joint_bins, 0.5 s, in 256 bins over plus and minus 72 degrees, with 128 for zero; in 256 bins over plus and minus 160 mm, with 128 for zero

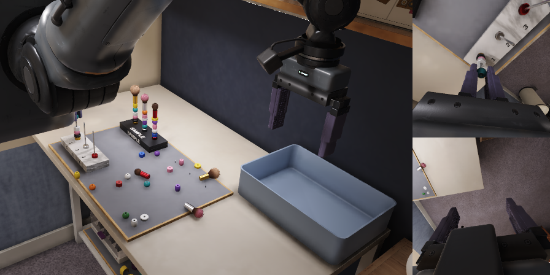R joints 2 132 6 126 -68 38 135, 344 -408 485, 0 0 -100, 0 -100 0, 94. L joints 84 84 -118 107 -58 -10 -130, 321 493 130, 0 0 -100, -87 -50 0, 19. Torso joints 688. Base. Camera -151 -746 792, 57 66 -49, 78 -62 7

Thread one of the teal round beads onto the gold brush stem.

128 128 128 128 128 128 128 255 122 123 126 122 136 128 127 102 128 128 128 128
